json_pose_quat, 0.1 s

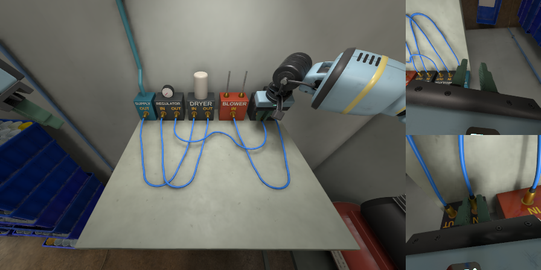R 644 -232 46, 31 -1 -95, 1 100 -1, 15. L 441 327 195, 28 -9 -96, 30 95 0, 25. Base. Head 0 45. Camera 218 0 378, 70 0 -71, 0 -100 0
{"right": {"position": [0.644, -0.232, 0.046], "rotation": [0.159, 0.003, 0.987, -0.007], "gripper": 0.015}, "left": {"position": [0.441, 0.327, 0.195], "rotation": [0.147, 0.150, 0.977, -0.024], "gripper": 0.025}, "base": [0.000, 0.000, 0.000], "head": [0.000, 0.793]}

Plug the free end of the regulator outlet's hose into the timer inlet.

{"right": {"position": [0.649, -0.232, 0.046], "rotation": [0.160, 0.003, 0.987, -0.007], "gripper": 0.000}}
